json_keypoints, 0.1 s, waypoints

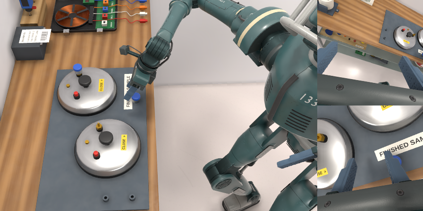R 438 -364 107, 45 -13 -88, -53 -84 -14, 50. L 345 261 434, 66 -35 -67, -32 -93 17, 110. Base. Camera 710 434 1123, -26 -55 -80, -90 43 0
{"right": {"points": [383.9, -348.5, 212.4, 456.8, -335.2, 111.7, 419.8, -393.8, 101.6]}, "left": {"points": [266.7, 302.5, 515.0, 324.9, 200.4, 445.6, 366.1, 321.7, 423.4]}, "base": [0.0, 0.0, 0.000]}

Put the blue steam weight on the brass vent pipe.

{"right": {"points": [363.5, -360.3, 200.0, 437.3, -345.5, 100.2, 410.3, -409.9, 95.2]}, "left": {"points": [266.8, 302.4, 515.0, 325.0, 200.4, 445.5, 366.1, 321.7, 423.4]}, "base": [0.2, 0.4, 0.000]}
